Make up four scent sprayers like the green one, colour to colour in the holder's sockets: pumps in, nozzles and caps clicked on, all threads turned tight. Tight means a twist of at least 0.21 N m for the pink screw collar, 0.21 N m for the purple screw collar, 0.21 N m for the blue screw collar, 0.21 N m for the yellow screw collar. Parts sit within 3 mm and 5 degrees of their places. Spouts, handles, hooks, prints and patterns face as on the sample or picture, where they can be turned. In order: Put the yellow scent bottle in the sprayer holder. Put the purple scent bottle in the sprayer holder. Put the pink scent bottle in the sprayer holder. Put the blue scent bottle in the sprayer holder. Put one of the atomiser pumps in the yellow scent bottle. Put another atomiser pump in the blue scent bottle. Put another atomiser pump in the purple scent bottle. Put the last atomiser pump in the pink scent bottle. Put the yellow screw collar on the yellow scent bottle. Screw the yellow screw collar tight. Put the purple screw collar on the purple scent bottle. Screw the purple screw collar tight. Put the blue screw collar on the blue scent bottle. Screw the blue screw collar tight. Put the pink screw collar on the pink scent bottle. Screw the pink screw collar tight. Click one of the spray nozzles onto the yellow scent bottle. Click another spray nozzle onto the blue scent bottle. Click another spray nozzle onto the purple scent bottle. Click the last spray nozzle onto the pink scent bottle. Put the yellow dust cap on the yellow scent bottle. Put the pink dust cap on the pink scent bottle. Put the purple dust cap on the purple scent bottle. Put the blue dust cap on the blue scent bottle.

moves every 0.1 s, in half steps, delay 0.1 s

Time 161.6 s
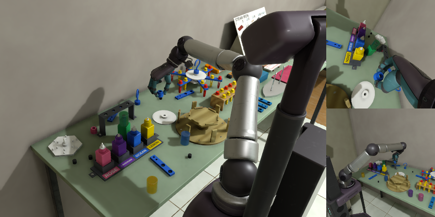C534 R502678536500600500413500451022t515526624i523563625m506564625r490542556l478542551e573616481

R418502343498380499500
R419504345498384499500
R422506353497390501500
R432508368497400501500e423516507
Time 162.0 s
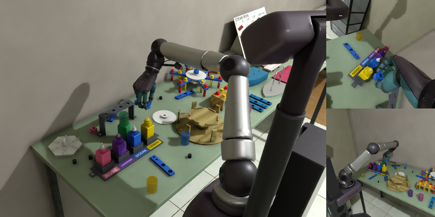C534 R488678512501600500461501408022t515526624i523563625m506564625r490542556l478542551e562616482

R443512387497416501500e431516504
R459516416500436500500e445516503
R473522445500460500500
R486520470500478500500t501517495r500501500
